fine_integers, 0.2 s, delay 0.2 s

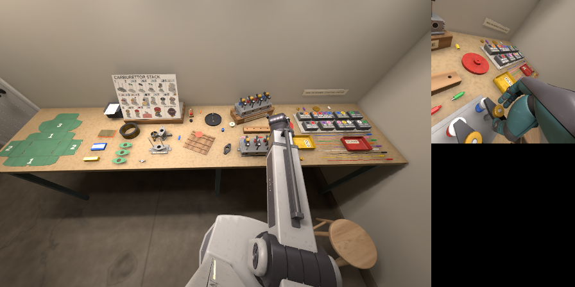R 661 4 976, 0 0 -100, 63 -78 0, 30, tips 14 25 122, 23 70 123, 6 69 123, -8 29 69, -17 30 61. Base. Camera 22 196 1679, 54 19 -82, 34 -94 0
66089,357,97640,-29557,-10497,-4,2964,1419,2489,12206,2325,7013,12303,587,6894,12312,-763,2945,6887,-1696,3008,6099,0,0,0

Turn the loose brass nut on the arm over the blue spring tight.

66075,347,97759,-28832,-12381,-131,2851,1511,2590,12207,2329,6967,12302,584,6936,12310,-854,3049,7724,-1794,3218,6969,5,7,0
